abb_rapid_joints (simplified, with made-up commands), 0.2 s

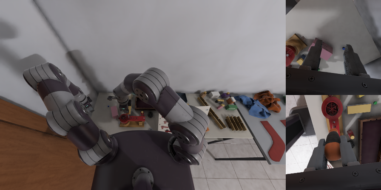R joints -50 25 29 90 0 36 139, 324 123 1080, 1 0 -100, 100 2 1, 29. L joints 38 36 20 101 0 24 -85, 362 422 1018, -1 -1 -100, 74 68 -1, 46. Torso joints 865. Base. Head 0 56. Camera 13 3 1729, 56 0 -83, 0 -100 0
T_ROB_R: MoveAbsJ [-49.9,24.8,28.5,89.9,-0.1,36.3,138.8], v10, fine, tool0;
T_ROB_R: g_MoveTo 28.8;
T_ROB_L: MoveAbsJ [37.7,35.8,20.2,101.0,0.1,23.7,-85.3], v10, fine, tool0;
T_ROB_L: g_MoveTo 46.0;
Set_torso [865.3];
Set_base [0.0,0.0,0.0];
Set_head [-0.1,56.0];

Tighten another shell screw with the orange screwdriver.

T_ROB_R: MoveAbsJ [-49.8,24.7,28.6,90.0,0.2,36.3,110.2], v10, fine, tool0;
T_ROB_R: g_MoveTo 17.5;
T_ROB_L: MoveAbsJ [37.7,35.8,20.2,100.9,0.1,23.7,-85.2], v10, fine, tool0;
Set_base [0.1,0.0,0.0];
